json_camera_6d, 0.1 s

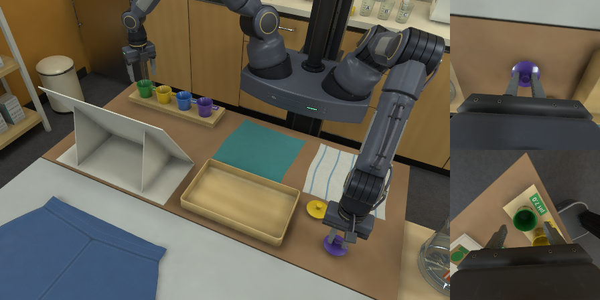R -318 -290 1318, -3 73 68, 82 -38 43, 78. L 302 243 910, -3 73 69, -90 -31 29, 25. Base. Camera 822, 3 -73 -69
{"right": {"position": [-0.318, -0.290, 1.318], "rotation": [-0.574, -0.571, 0.587, 0.818, -0.378, 0.433], "gripper": 0.078}, "left": {"position": [0.302, 0.243, 0.910], "rotation": [-0.425, 0.611, -0.668, -0.905, -0.311, 0.291], "gripper": 0.025}, "base": [0.000, 0.000, 0.000]}

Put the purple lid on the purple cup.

{"right": {"position": [-0.318, -0.290, 1.318], "rotation": [-0.574, -0.572, 0.586, 0.819, -0.378, 0.432], "gripper": 0.078}, "left": {"position": [0.302, 0.243, 0.910], "rotation": [-0.425, 0.611, -0.667, -0.905, -0.311, 0.291], "gripper": 0.000}, "base": [0.000, 0.000, 0.000]}
